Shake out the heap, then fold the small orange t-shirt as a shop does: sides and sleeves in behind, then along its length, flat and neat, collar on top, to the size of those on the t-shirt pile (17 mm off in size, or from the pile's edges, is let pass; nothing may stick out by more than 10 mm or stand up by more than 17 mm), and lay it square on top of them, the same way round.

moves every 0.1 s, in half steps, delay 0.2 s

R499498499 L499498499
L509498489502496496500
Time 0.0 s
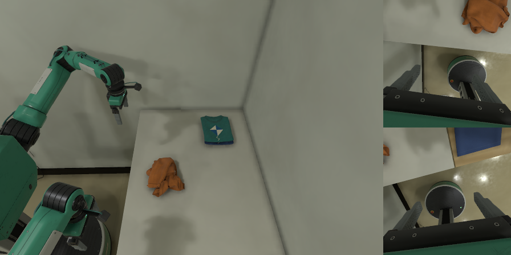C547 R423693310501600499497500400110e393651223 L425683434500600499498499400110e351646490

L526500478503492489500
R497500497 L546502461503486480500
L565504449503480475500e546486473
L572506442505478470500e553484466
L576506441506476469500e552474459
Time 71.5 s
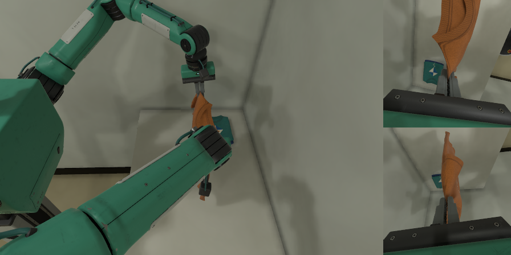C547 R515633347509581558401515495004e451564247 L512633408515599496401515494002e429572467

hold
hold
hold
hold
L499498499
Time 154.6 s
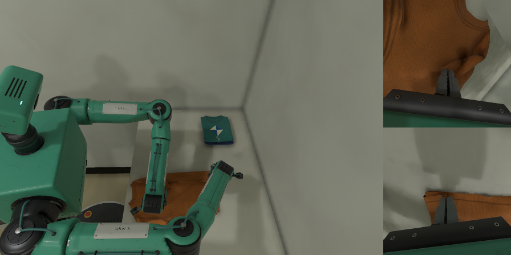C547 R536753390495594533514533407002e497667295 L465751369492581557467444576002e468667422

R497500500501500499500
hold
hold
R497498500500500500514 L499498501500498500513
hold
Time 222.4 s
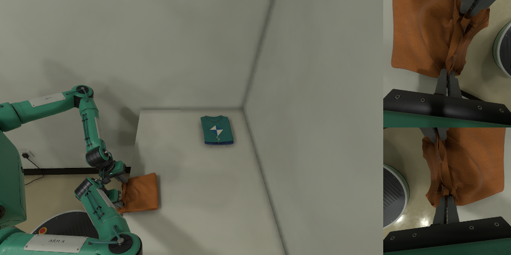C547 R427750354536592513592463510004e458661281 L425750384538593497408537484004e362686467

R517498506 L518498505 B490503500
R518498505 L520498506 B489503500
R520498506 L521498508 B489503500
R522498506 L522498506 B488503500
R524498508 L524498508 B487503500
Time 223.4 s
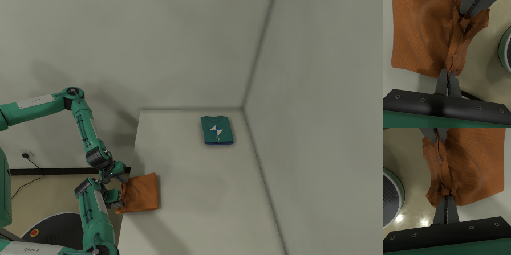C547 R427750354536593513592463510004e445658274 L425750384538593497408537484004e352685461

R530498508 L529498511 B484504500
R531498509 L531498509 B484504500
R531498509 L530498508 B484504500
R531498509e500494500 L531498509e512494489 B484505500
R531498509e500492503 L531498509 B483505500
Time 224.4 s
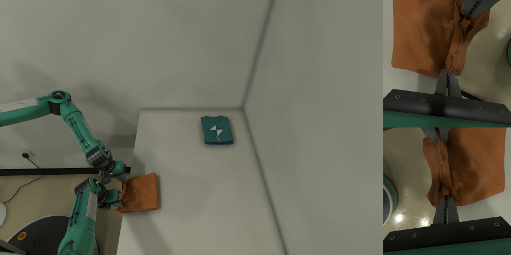C547 R427750354536592513592463510004e427656267 L425750384538593497408537484004e340684451

R529498511 L528498509 B484504500
R530498508 L528498506 B485504500
R527498508e501496504 L527498508 B485504500
R525498509e501496504 L528498509 B485504500
R525496509e501498504 L527496508 B486504500
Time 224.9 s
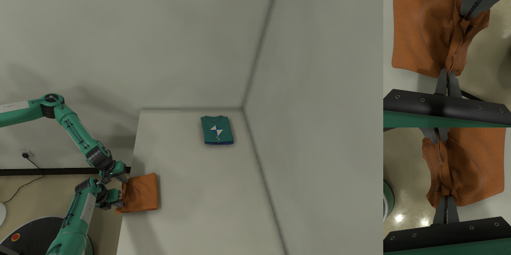C547 R427750354536592513592463510004e419656266 L425750384538593497408537484004e334684445

R524498508e501500504 L524496508 B487504500
R524498508e501500507 L524496508 B487503500
R524498508e501504507 L522498506 B488503500
R520496506e501504507 L520498506 B489503500
R517498506e501504507 L518498507 B489503500
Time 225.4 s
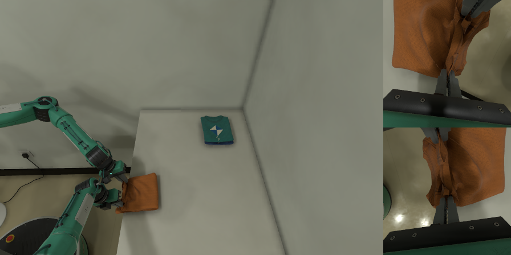C547 R427750354536592513592463510004e412656265 L425750384538593497408537484004e330684440

R517498506e501504507 L517498506 B490503500
R515498505e500500506 L515496505 B491503500
R513498505e500500508 L514496506 B492502500
R513498505 L513498505 B493502500
R513496505 L511496503501500499500 B494502500
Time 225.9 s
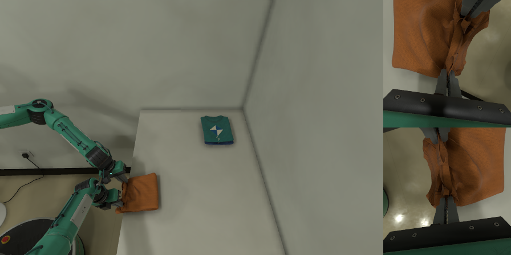C547 R427750354536592513592463510004e406656265 L425751384538593497408537484004e327685436

R507498504 L507498502 B495501500
R506498503 L506498503 B495501500
R504498502 L504498502
R501498501 B498501500
L500498503
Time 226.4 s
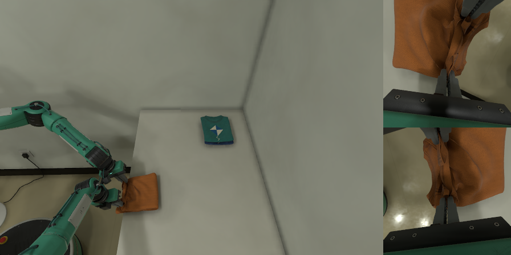C547 R427750354536592513592463510004e404656265 L425750384538593497409537484004e325685433

hold
hold
hold
hold
hold
hold
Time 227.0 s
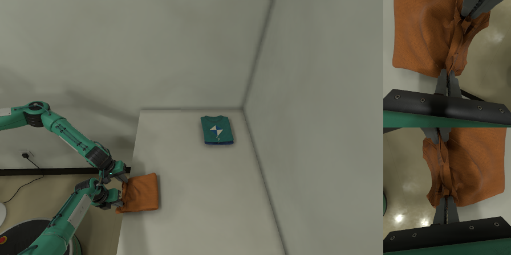C547 R427750355536592513592463510004e404656265 L425750384538592497409537484004e325685433

hold
R499500501502500490500 L497500500502500490500
R499502501502500482500 L497502500503502480500
R497502500503498472500 L496502501503502472500
R499502499505498465500 L499502501504502466500
R499504499505498462500 L499504499505502462500
R500504500504498460500 L499504499505502462500
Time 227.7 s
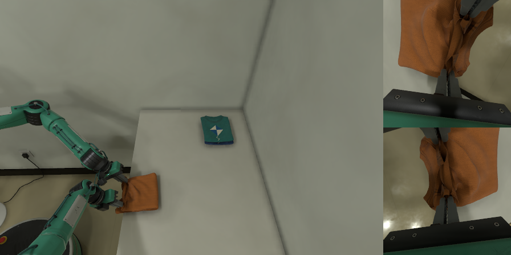C547 R427751355553583516583445510004e404658266 L425751384555583499417554486004e321687438

R499502501504498460500 L499502499505502462500
R497502503505498462500e501554510 L497502500505502462500e486528508
R499500501507500461500 L496500498505502459500e469554511
R497502497507500461500 L494498497505502459500
R494502500505498462500e497556511 L494500497504502460500
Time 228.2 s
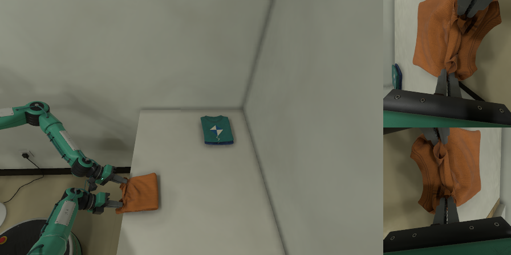C547 R427752355579559520558419507003e404669269 L425752384581559503442581491004e313697443

R496500501504498463500e494564506 L497498500505502462500
R499500499504498469500 L496500498505502470500
R499500499502500479500 L497498500503502477500
R499500499502500490500 L499498501502500487500
hold
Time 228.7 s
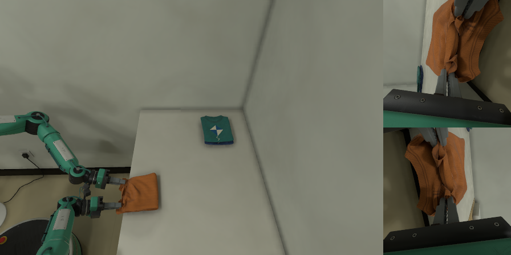C547 R426752355592533523533406504003e403680272 L425752384594533503467594495004e304713443

hold
hold
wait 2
R497498500499500499510 L497498500500500500510
L497498500500500500509
hold
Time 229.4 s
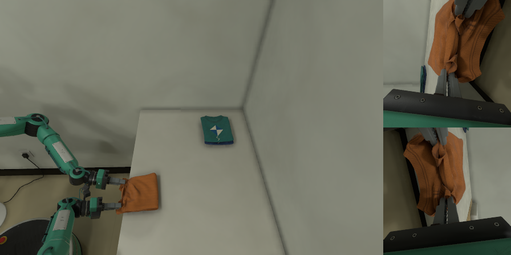C547 R426752355592532523532405504003e403681272 L425752384595531503469595495004e304714442

hold
hold
hold
hold
hold
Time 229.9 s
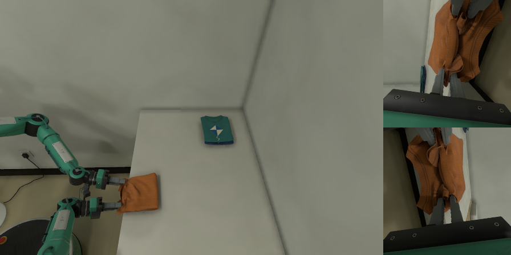C547 R426752355592531523531405505013e403681272 L424753384595531503469595495013e304714442

hold
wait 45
R487492498501500499500 L487494498500500497500
R473488495502500496500 L473490495502500496500
R459486495502500493500 L461488493502500493500
R451488495500500492500e497520508 L452488490500500492500
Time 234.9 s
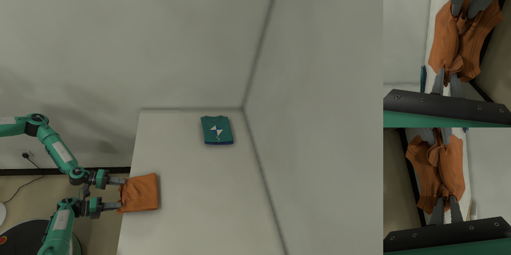C547 R425752354592531523530405504013e403681272 L423752384595530503470595495013e302715443

R446492493502500487500e491544503 L449492493502500487500
R451494492502500484500e489552500 L451494492502500484500
R461500493503500486500e489548500 L461498493502500484500
R472500497503500489500e490536501 L472498494502502490500
R484500498e494520503 L484500498500500494500
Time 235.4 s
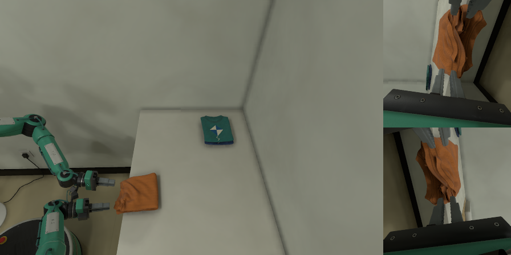C547 R412750353595521524521402503013e401691272 L411750382598520504480598497013e293721446

L494498500500500497500
R499498499
hold
hold
hold
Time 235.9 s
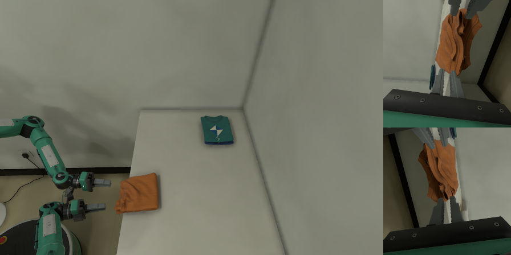C547 R409750352596517524517402502013e400693272 L408750382599517504483599498013e292723446

hold
R500500500
hold
hold
hold
hold
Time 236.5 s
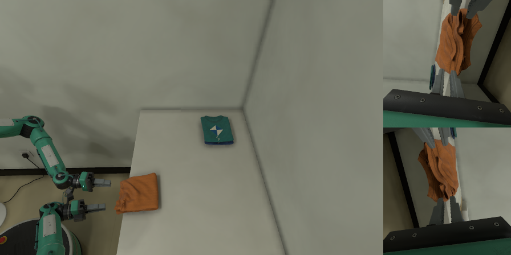C547 R409750352596517524517402502013e400694272 L408750382599517504483599498013e292723446

R500508500499500499540 L500510500501500499540e499500490
R503516500500502497540e490520498 L504520499500500497540
R507522502500502497540e487534490 L510528499500500497540
R511524503499500496540e490530493 L516530499502500496540
R518514505499500496540e497510500 L521522499500500494540
R523506503502500496526 L525516501500500494522
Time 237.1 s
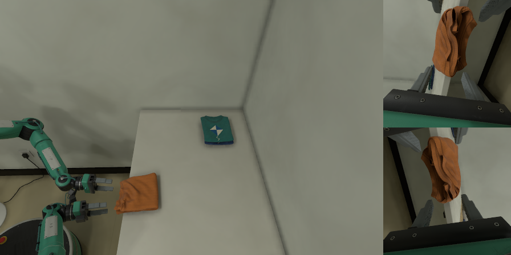C547 R411755353596515523515401502080e398699271 L411756381599514504486599498084e292725443

R528502503502500496500 L531508504500500494500
R531500504500500494500 L538504505500500494500
R531496504 L539502507502500496500
R530496505 L538498505502500496500
R530496505500500497500 L537496506e527492479
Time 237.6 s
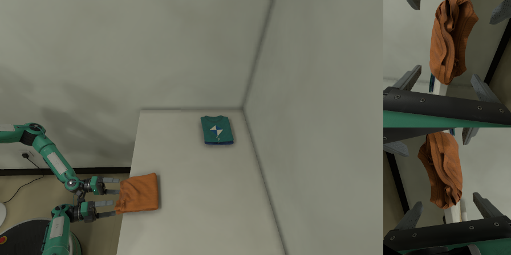C547 R419756354597511523511401502106e398698271 L420759382599510504490600499106e296727436

R530496505 L535496505500500497500e527490479
R528496503 L534496506
R525496503501500499500 L531498504
R520496503 L524496505
R513496502e503494506 L517494503
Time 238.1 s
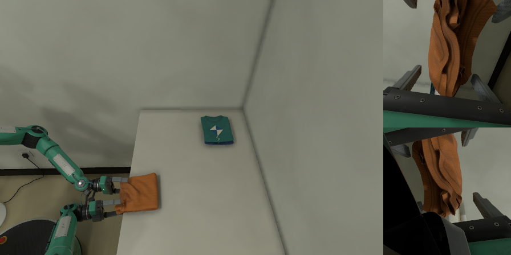C547 R428756355597509523509400502106e399697271 L430759384600508504492600499106e302726431

R506496500 L508496503
hold
hold
hold
hold
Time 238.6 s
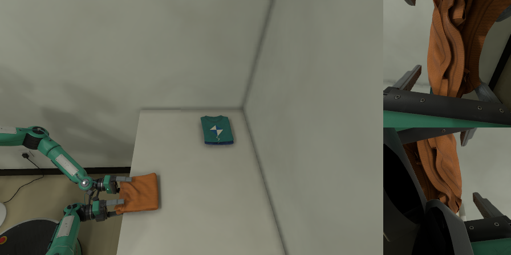C547 R430755355597509523509400501106e399696271 L433759384600508504492600499106e304725430

hold
hold
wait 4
R497496503 L497494500500500497500
R497494503 L496490498
R496490501500498497500 L494486497
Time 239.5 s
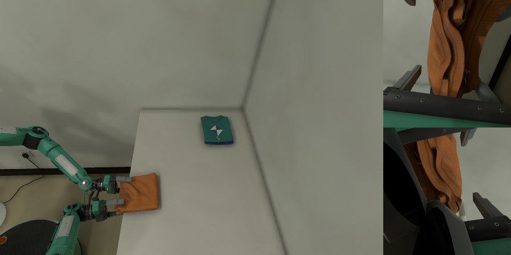C547 R430755355597509523509400501106e399696271 L433759384600507504493600499106e304725430

R494488500 L493482498
R494486500 L487480498
R494486500 L479480498
R493484501 L476480498
R492484500500500500500 L477480497
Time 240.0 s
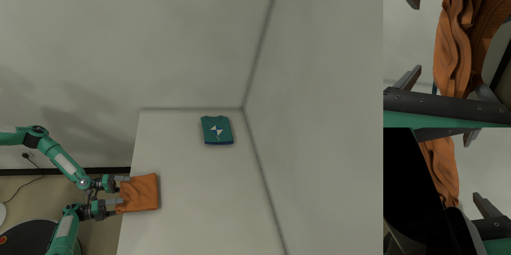C547 R429753355597508524508400501106e400695270 L431755384600507504493600499106e302725433

R493488498 L483484497
R493492498 L487488498
hold
L497494500
hold
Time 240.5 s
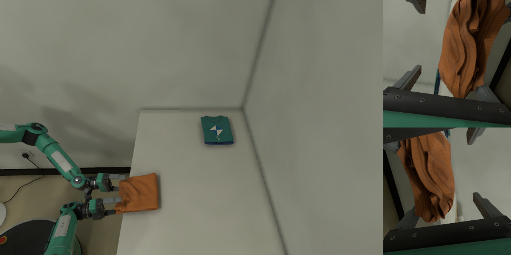C547 R428751355597509524508400501106e400694270 L427751383600507504493600499106e300724436

hold
hold
R497500500500500500460 L496502501500500500460
R496504501500500500460 L496504501499500501460
R494504500500500503460 L496504501500500503460
R494504500500500503460 L496502501500500503460
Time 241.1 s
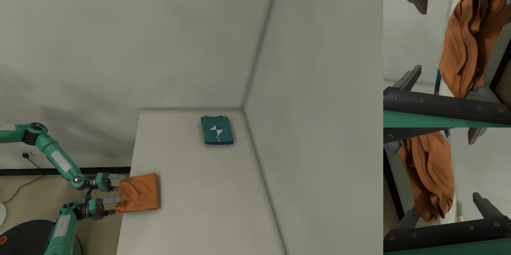C547 R428751355597509524508400501091e400694270 L427752383600507504493600499089e300724436

R496504498500500500474 L494504500499500501475e506494500
R496504498500500500500 L494504500e504496499
R497502500 L497500500501500501500e503500497
Le503502497
hold
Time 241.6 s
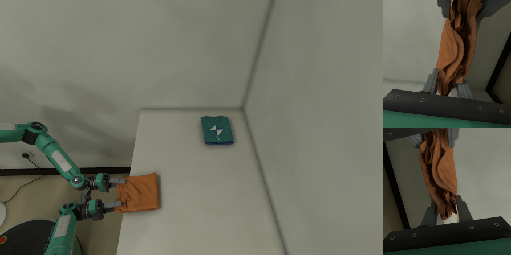C547 R427753355597510524510400501036e399695270 L426753383600509504492600498035e300723436

hold
R497498500 L499498501
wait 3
R497492500 L497494500
R497484500499500501500 L497490500499498501500
R499480499500500503500e506482500 L497486500
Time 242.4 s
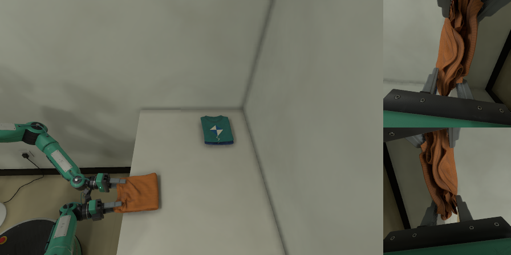C547 R427753355597510524510401501036e399695270 L426753383599509504491600499035e300723436

R500480500500500503500e506482500 L497484500499500501500
R500484500 L497486500
R503488500 L497490500500500503500
R510492502 L499492499
R517496503 L500492500
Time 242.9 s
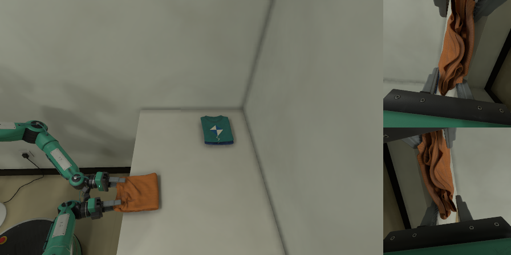C547 R427749355596512524512401502036e401691269 L426750383599511504489599498035e301722438

R516498502
R510498502
R504496502
hold
hold
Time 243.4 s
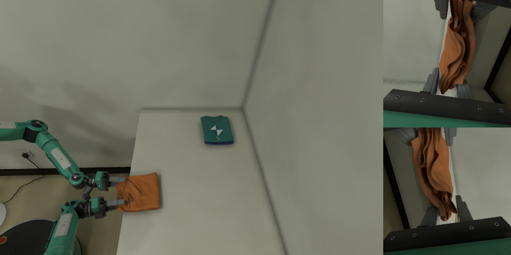C547 R431748356596512524512401502036e401691268 L426749383599512504489599498035e301721438

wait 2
R497502500500500500490 L500498500500500500464
R499504501500500500490 L500500500
R500506500500500500490 L500502500
R499504499500500500490 L499502501501500501500
R497502500500500500490 L499500501
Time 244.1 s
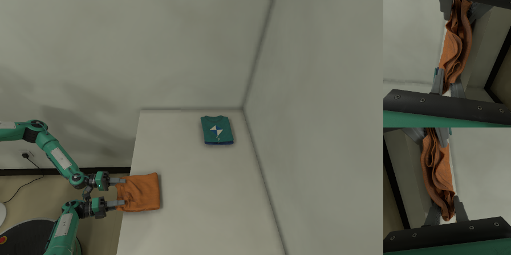C547 R431749356596512524512401502026e400691269 L426750383599512504488599498006e301721437

R497498500500500500492
R497498500500500500492
hold
hold
hold
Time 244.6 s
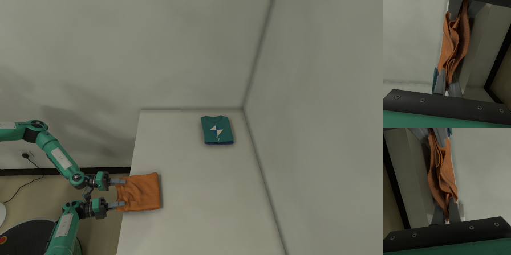C547 R431750356596512524512401502008e400692268 L427750383599512505488599499006e301721438

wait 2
R499490501500500506500 L499490501498500504500
R499482501498500510500 L499482501498500510500
R497474500498500513500 L499474501497500514500
R497472500497500517500 L500472500497500517500
R499470499497500520500e506468483 L500468500497502520500
R497466500498500521500e506464486 L500466500498502521500
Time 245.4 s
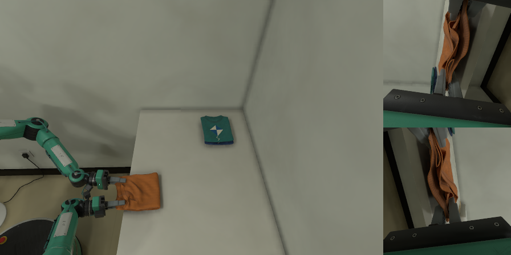C547 R431746356595520524520402503008e401687265 L427746384598520504480598496006e304715441

R499464501498500521500e506462483 L499464501500500523500
R500464500497500523500 L500466503498498524500
R500464500497500525500 L501464501495500527500e532422511
R503462500495500527500 L503464503497500528500e531422506
R503462500497500528500 L503462503498500530500e531422501
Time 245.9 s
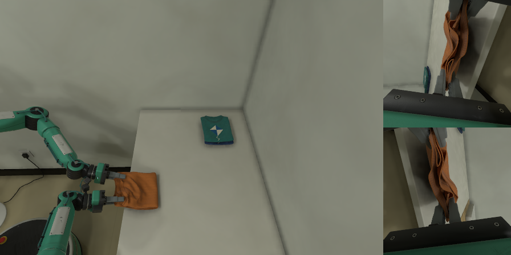C547 R431738356589540523540408506008e403677260 L427738384592539503461592494006e311698445

R504460502497500528500 L503462503496500531500
R504460502495500530500 L504460502495500530500
R504460502495500530500 L504462502495500530500
R504462502495500530500 L503464503496498531500
R501462501495500530500 L501462501496498531500
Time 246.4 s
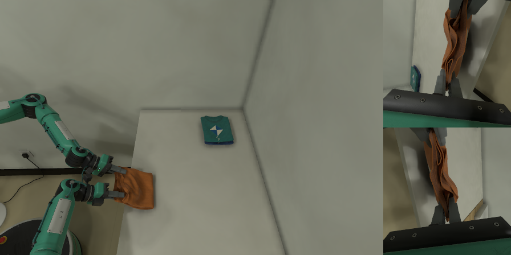C547 R433728356575563520563423509008e403667255 L429728384578562500438578491006e317679445

R501462501496500531500 L501462501496500531500
R501462501496500531500 L503462503495500532500
R501464501496500531500e500470506 L503462503496500531500
R501464501495500530500 L501464501495500530500
R501464501495500530500 L501464501495498530500
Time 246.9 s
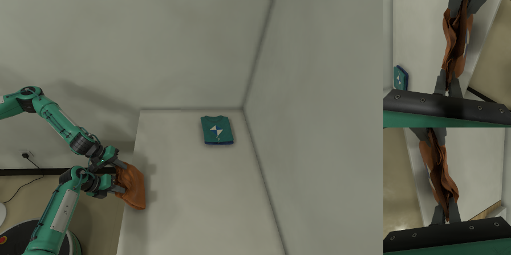C547 R435718356554582518582444511008e402659254 L431718384557582498418556488006e324666438

R501466501497500528500 L501464501497498528500
R501466501497500528500 L500466500497500528500
R501466501497500528500 L500468500497500528500
R500468503497498525500 L500468503498500527500
R499472501497498523500 L500472503500500523500
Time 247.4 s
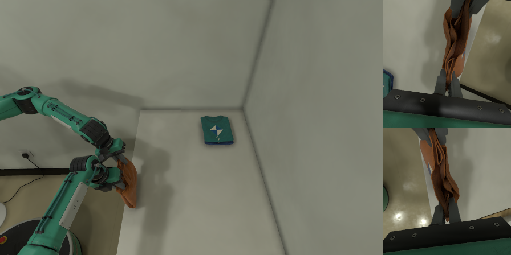C547 R436709356529595514594469513008e403655257 L432709384532594494406531487006e330660427

R497478500497500517500 L499478501498500518500
R499484501498502513500 L497482500498498513500
R499490501498500507500 L496490501498498507500
L496496501
R496498501500500500500
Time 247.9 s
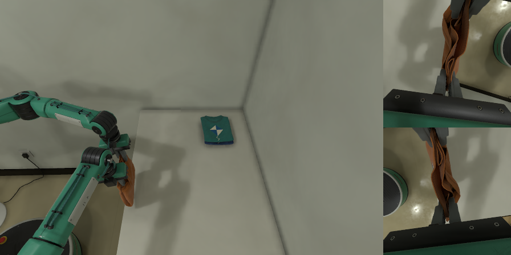C547 R436704356512598512598486514008e403654260 L433704384516598492402514486006e335657417

hold
hold
hold
hold
hold
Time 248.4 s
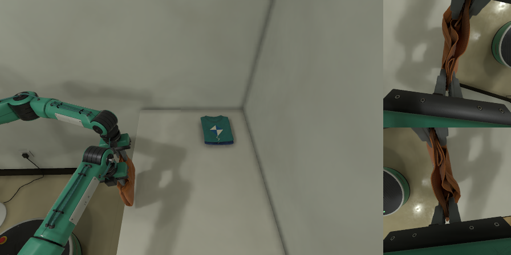C547 R436704356512599512598486514008e403654260 L433704384515598492402514486006e335657417

hold
hold
hold
hold
hold
hold
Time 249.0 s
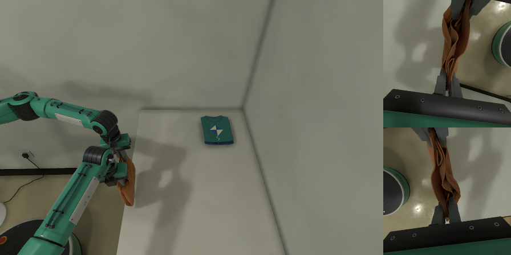C547 R436704356512599512598486514008e403654260 L432704384515598492402514486006e335657417

hold
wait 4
R496496493499496501500 L490496493500496503500
R495494483498490504500 L483494483498492504500
R495492474498486504500 L479494473498486504500e504492490
R495492469500484506500 L475494468500482506500
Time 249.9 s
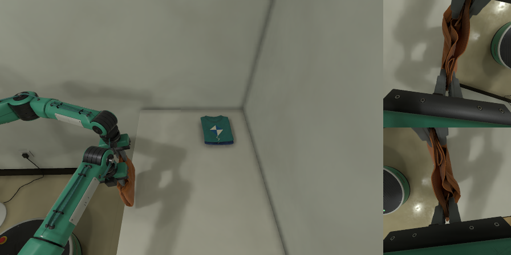C547 R436704355510599512598488517008e403654259 L431703382514599492402512483006e335657416

R494490467498480507500e498500483 L474492464498482507500
R494492467497480508500e496498482 L473492463497480508500
R494492470497480506500e497500486 L473492463497480508500
R494492467497480506500e497502486 L474492461498480507500
R494490467497480506500 L474492458498480504500
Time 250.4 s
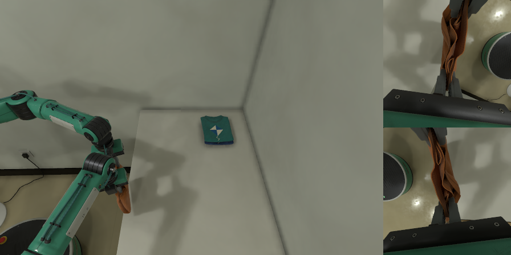C547 R435702346502599511594494534008e402654253 L425702373509599492406506466006e335655415

R492490469497480506500 L474492458498480504500
R492490469497480506500 L474492461497480506500
R492492469498480504500 L474492461497480506500
R494494470499478501500 L475494460497480503500
R494494470499480501500 L475494460499480501500
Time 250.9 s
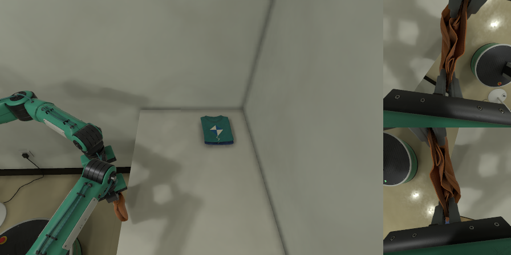C547 R434700337495599509586499552008e400655247 L419700361505600492414501448006e336654413

R492494472499480501500 L475496460500478500500
R491494470500480500500 L477496458499478499500e502496490
R491494470500480500500 L477496458499480499500e505490485
R492496472500480500500e493498481 L475496457500480500500e503494483
R492496472500480500500 L475498457500480500500
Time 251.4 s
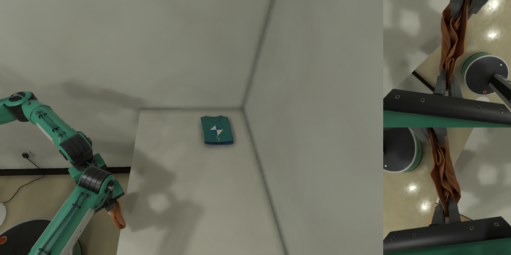C547 R433699329493599507574500567008e398655240 L414700350507600493426500433006e336653411

R491496473500480500500 L477498458499480499500
R489498471499480499500 L477498458499480499500
R491498473499480499500 L478498457500480500500
R491496473500480500500 L478498457500480500500
R489498471500478500500 L478498457500480500500
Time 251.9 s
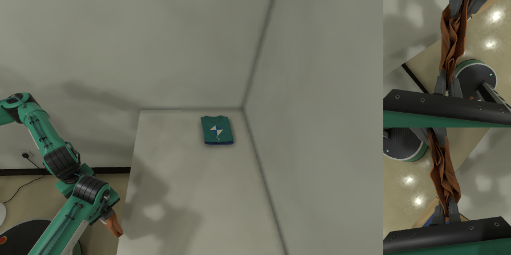C547 R431699321493600505560500580008e396655234 L408699338508600494440500420006e337652407

R489498471500478500500 L478498457499478499500
R489496474500480500500 L480498459499478499500
R489496477500482500500 L481498460500482500500
R491498479500484500500 L482498464500484500500e506494469
R492498483500486500500 L486498471500486500500e502496479
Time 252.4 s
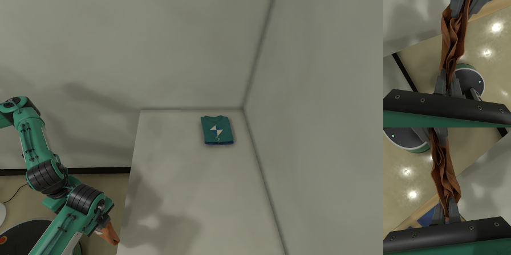C547 R429699313491600504544500590008e394656228 L403699326509600496456500410006e339651400

R492498489500490500500 L489498480500490500500e503498480
R494498494 L493498490
L496498498499498499500
hold
hold
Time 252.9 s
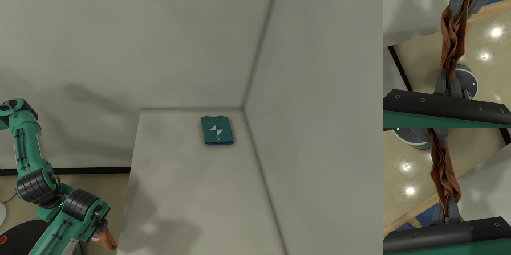C547 R428699310491600504537500593008e392657226 L402700321509599496463500407006e339650397

hold
hold
hold
R496496501
hold
